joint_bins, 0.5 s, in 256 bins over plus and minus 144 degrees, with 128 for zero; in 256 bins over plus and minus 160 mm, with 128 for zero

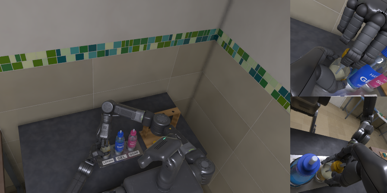R joints 83 -5 -84 45 117 -95 -98, 448 87 140, 0 0 -100, -86 52 0, 26, tips 16 28 123, 24 68 125, 6 70 125, -10 40 63, -21 39 57. L joints 14 44 -38 113 33 -25 83, 448 85 72, 16 -88 -45, -98 -18 1, 46, tips 14 -16 124, 24 -76 125, 6 -79 125, -10 -43 56, -22 -42 51. Torso joints 351. Base. Camera -320 355 1382, 60 -36 -71, -39 -91 13

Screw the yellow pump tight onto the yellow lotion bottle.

128 141 126 149 125 151 161 28 128 129 128 128 127 128 128 126 127 128 128 125 127 129 126 128 128 128 128 128 128 128 83 128 128 128 128 128 128 128 128 128 128 128 128 128 128 128 128 128 128 128
